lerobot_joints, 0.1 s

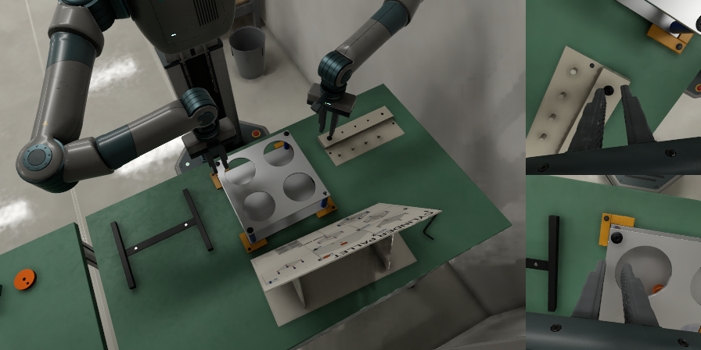R joints 78 32 -88 126 -102 92 -87, 463 -103 133, 1 0 -100, 0 100 0, 22. L joints 77 54 -97 126 -107 81 21, 466 257 74, 0 0 -100, -80 -60 0, 22. Torso joints 800. Base. Camera 1015 -162 1013, -46 15 -87, 44 90 -7
{"right_j1.pos": 78.0, "right_j2.pos": 32.3, "right_j3.pos": -88.3, "right_j4.pos": 125.5, "right_j5.pos": -101.6, "right_j6.pos": 92.2, "right_j7.pos": -87.4, "right_grip.pos": 17, "left_j1.pos": 76.6, "left_j2.pos": 53.7, "left_j3.pos": -96.6, "left_j4.pos": 126.1, "left_j5.pos": -107.0, "left_j6.pos": 80.8, "left_j7.pos": 21.2, "left_grip.pos": 17, "t1.pos": 800.2, "forward.pos": 0.0, "left.pos": 0.0, "turn_left.pos": 0.0}

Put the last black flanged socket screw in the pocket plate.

{"right_j1.pos": 79.2, "right_j2.pos": 32.3, "right_j3.pos": -90.8, "right_j4.pos": 128.9, "right_j5.pos": -101.4, "right_j6.pos": 90.9, "right_j7.pos": -114.1, "right_grip.pos": 17, "left_j1.pos": 74.5, "left_j2.pos": 54.4, "left_j3.pos": -95.1, "left_j4.pos": 125.1, "left_j5.pos": -107.9, "left_j6.pos": 80.9, "left_j7.pos": 49.6, "left_grip.pos": 17, "t1.pos": 800.9, "forward.pos": 0.1, "left.pos": -0.1, "turn_left.pos": 0.0}
